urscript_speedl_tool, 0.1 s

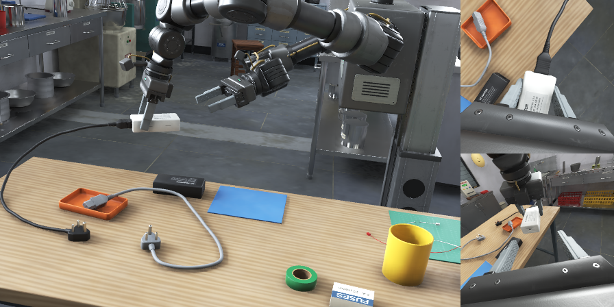R -36 381 1342, -86 34 -39, -41 0 91, 80. L -192 416 1258, -25 96 -8, -29 0 96, 55. Camera 555, 3 36 93, 100 -7 0

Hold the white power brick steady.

speedl(in_tool([-0.001, 0.003, -0.025, 0.00, 0.00, 0.00]), a=5) # right
rq_move(70) # right
speedl(in_tool([0.163, -0.105, 0.098, -0.20, 0.02, 0.65]), a=5) # left
rq_move(151) # left
